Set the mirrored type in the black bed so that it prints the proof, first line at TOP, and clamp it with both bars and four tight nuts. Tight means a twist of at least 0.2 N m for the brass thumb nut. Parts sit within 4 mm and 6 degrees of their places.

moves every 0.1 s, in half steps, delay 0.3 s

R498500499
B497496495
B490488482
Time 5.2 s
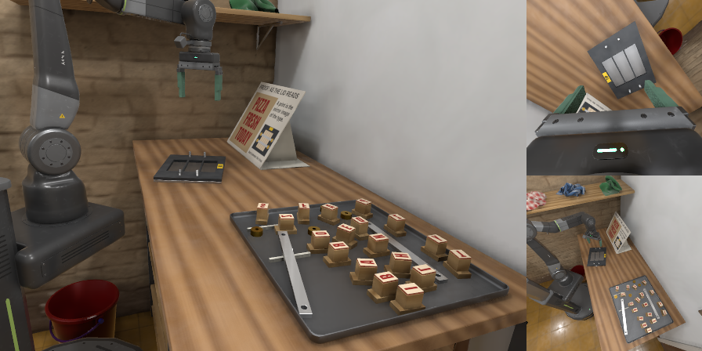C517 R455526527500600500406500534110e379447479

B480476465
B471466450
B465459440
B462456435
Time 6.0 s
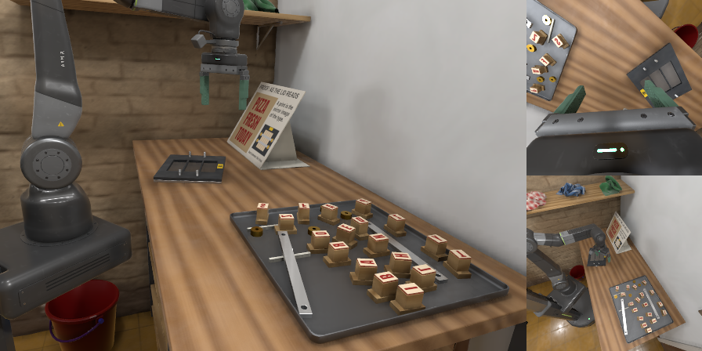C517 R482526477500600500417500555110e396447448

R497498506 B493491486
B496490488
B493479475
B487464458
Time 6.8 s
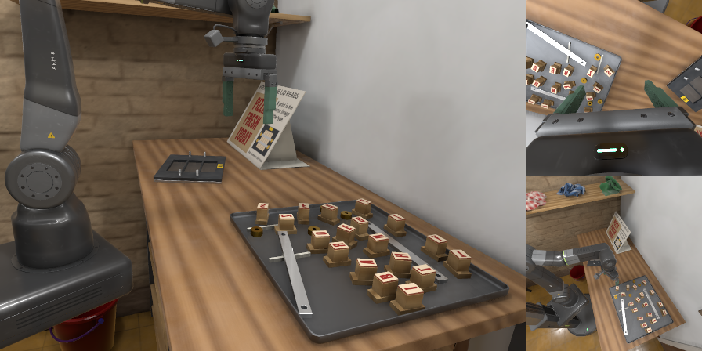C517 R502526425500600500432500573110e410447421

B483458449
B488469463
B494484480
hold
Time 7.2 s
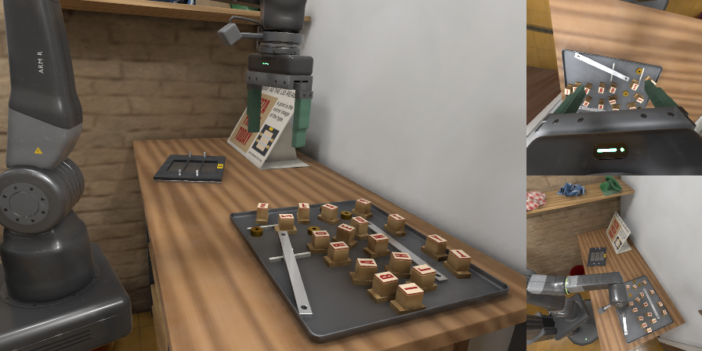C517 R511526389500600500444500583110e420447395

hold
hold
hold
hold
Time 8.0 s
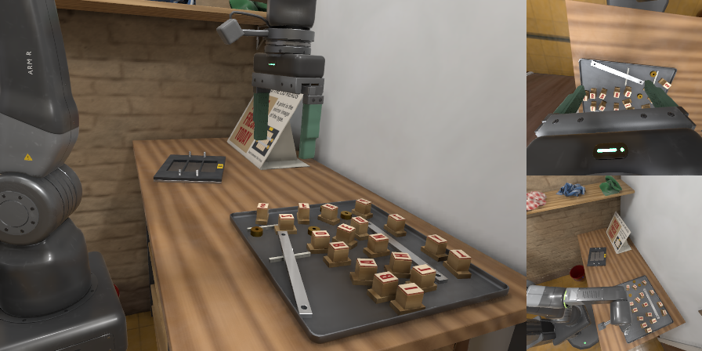C517 R512526381500600500446500584110e422447390

R557550513500464500460
R570564516500446500468
R576570519500438500500
R576570519500436498500
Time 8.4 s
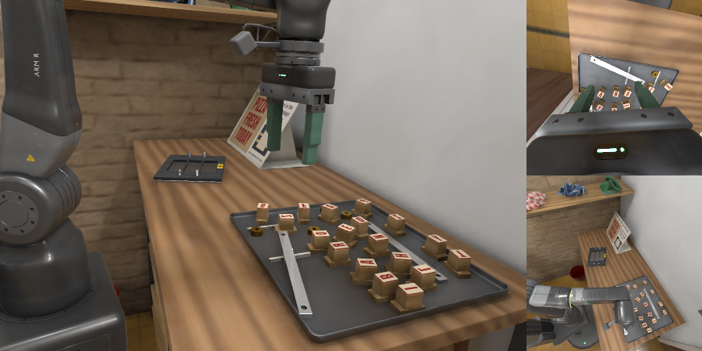C517 R519532383500600500435500576070e430448391

R576570519500434498500
R574570517500434498500
R574568517500438498500
R568562517500444498500
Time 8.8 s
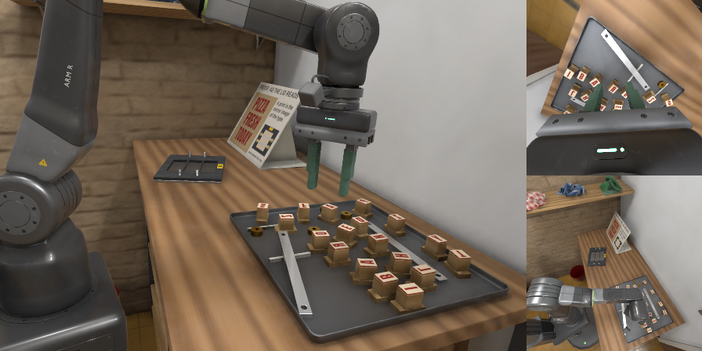C517 R535547387499600500407500538042e450454394

R553548514500462500500
R535532508501480498500
R515514505
R502502501
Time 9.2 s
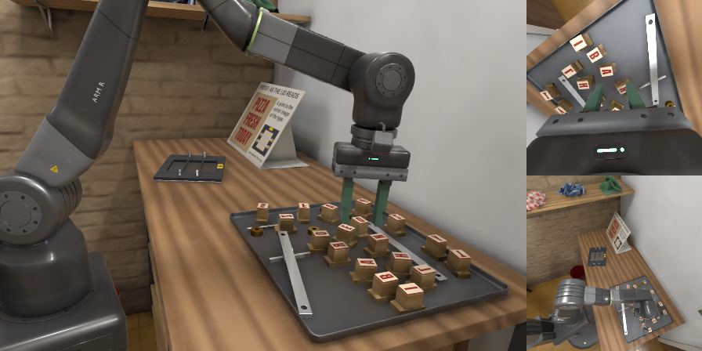C517 R550561390499600499400499500042e467462396

R498498500500500500500
hold
hold
hold
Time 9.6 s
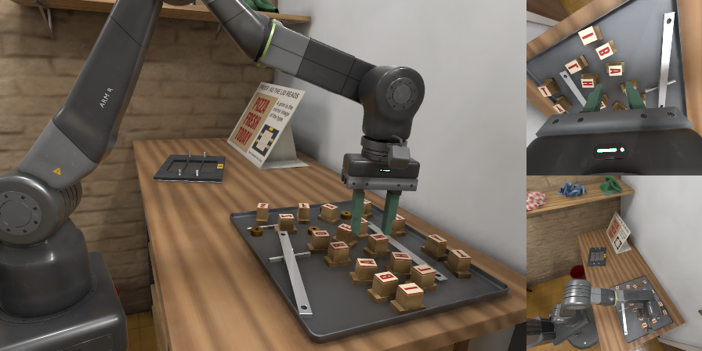C517 R552563391500600500400500496042e469464397

hold
R496496501
R494496501
hold
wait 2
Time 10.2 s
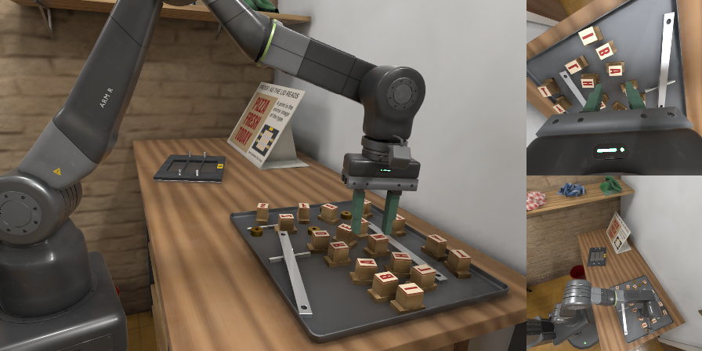C517 R552563391500600500400500496042e469464397

R494514485500502500500
R493532471500504500500
R494554475500504500500
R496566491
R496560499498502499500
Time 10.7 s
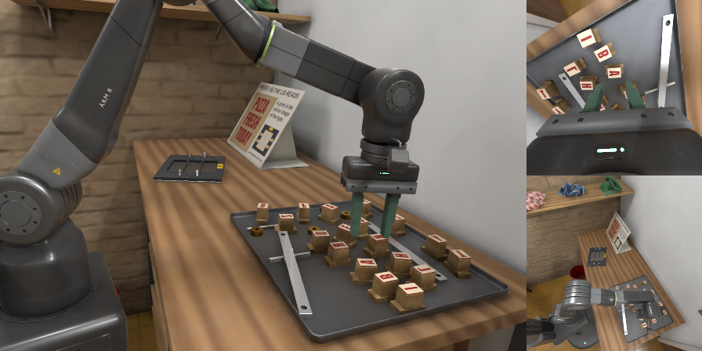C517 R551567387500600500400500498042e470464395

R498540500
R496520501
hold
hold
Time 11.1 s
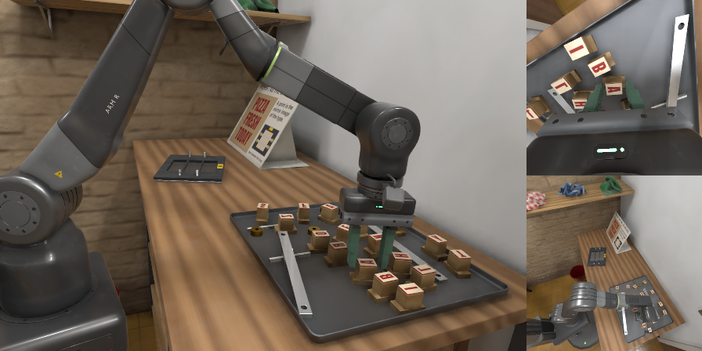C517 R551579386500600499400500499042e475468396

R498498500500500500460
R498498500500500500460
R498498500500500500460
hold
R498498500500500500460
hold
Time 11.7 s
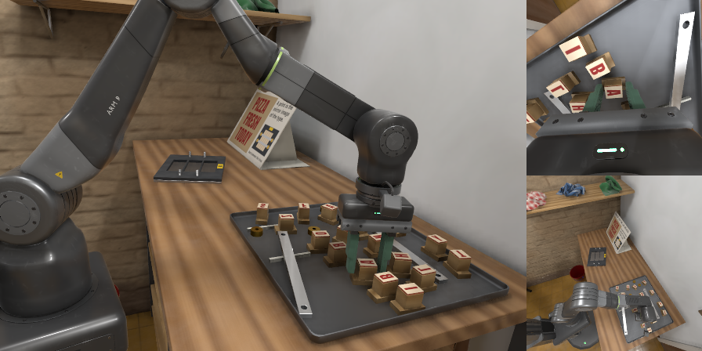C517 R551579386500600499400500499042e475468396

hold
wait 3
R496472501
R495446505
R485430522500502500500
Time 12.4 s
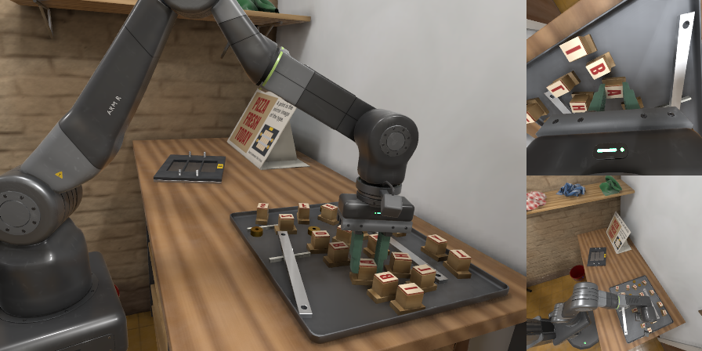C517 R551579386500600499400500499029e475468396

R474434545500508500500
R458456572500520500500
R448482591502534500500
R444496600501548498500
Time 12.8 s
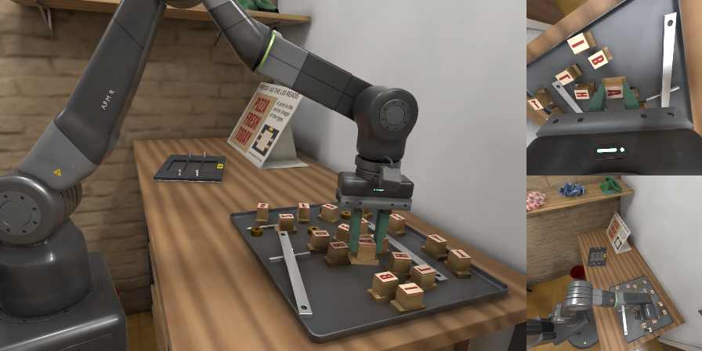C517 R549567391500600499400500502029e468463397

R444498600501556498500
R441500598501560498500
R443500598502562500500
R443500598502562500500
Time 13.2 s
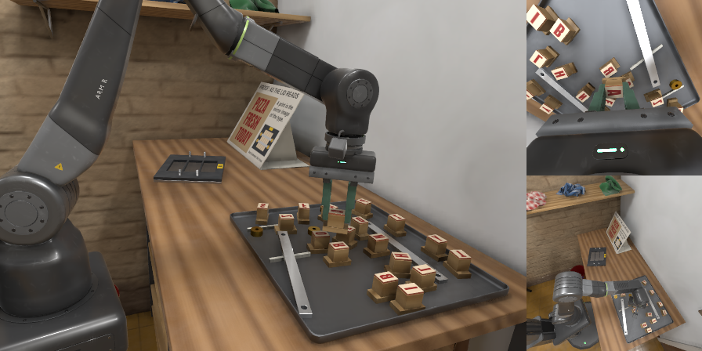C517 R538565411501600499406502534029e458458404

R445498597501562498500
R443498598503562497500
R443498598504562499500
R443500598504562499500
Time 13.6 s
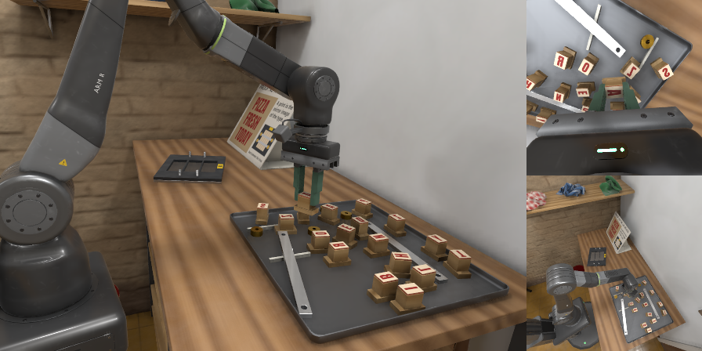C517 R526565432503600499431503572029e450456411

R443500598504560499500
R443498598504560499500
R445498597504562499500
R445498597503562497500
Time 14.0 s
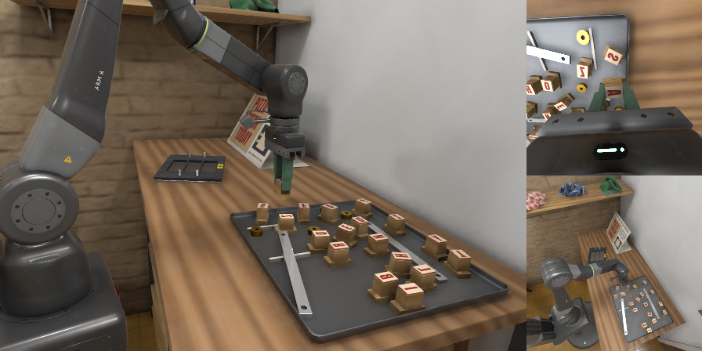C517 R514565454504600499469502595029e444456417

R445500597505562497500
R445500597506562499500
R445500597506562499500
R445498597504562499500
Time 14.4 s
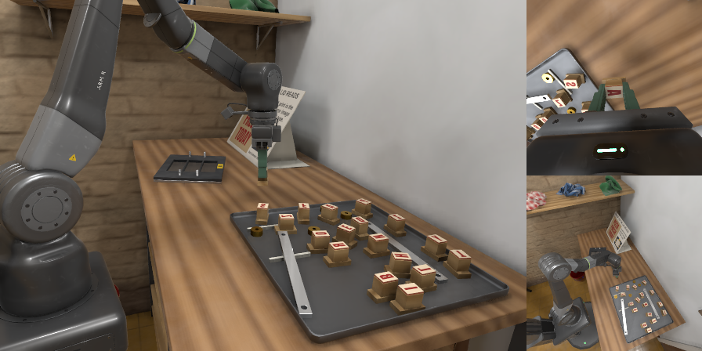C517 R501565477506600499520499598029e439457425

R445498597504562499500
R445498597506562499500
R445500595506560499500
R445500595506560499500
